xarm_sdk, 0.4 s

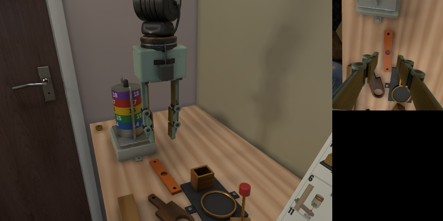R 594 529 957, -1 3 -100, 100 -2 -1, 50. Camera 408 -43 1273, 31 87 -39, 94 -35 -3
arm.set_servo_cartesian([593.5, 528.8, 956.8, -179.6, -1.9, 88.9])
arm.set_gripper_position(240)

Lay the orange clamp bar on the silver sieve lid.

arm.set_servo_cartesian([593.8, 524.0, 867.0, -180.0, -0.7, 93.4])
